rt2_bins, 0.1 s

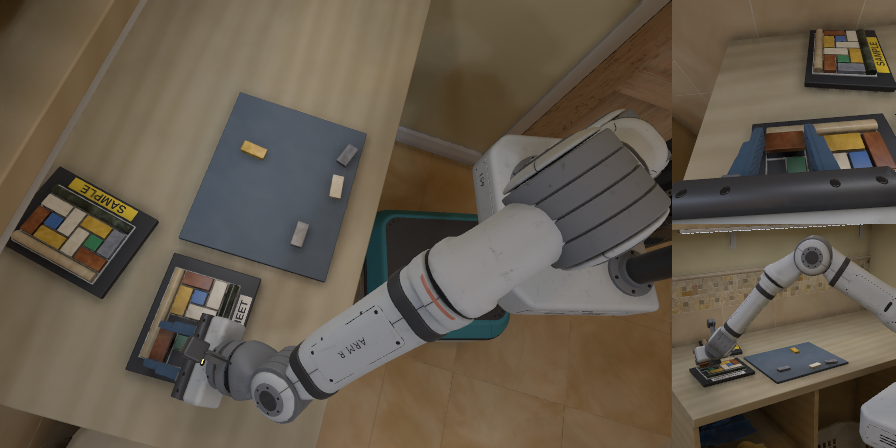R 737 281 54, 79 -22 -57, -27 -96 0, 44. Camera 592 313 733, -16 -32 -94, -99 1 16

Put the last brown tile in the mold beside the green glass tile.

0 128 128 126 128 128 128 162
